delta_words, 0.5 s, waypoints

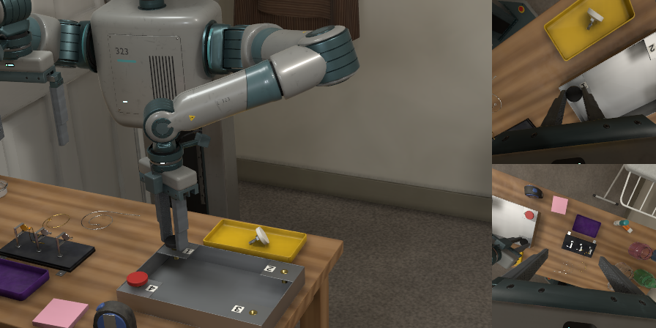R -449 612 1446, 0 100 0, -97 0 26, 128. L -190 843 1423, 0 100 0, 67 0 -74, 39. Camera 904, -2 43 90, 100 5 0

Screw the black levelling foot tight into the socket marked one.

R right 0 tipaway 0 L down 1 cw 72 close 2
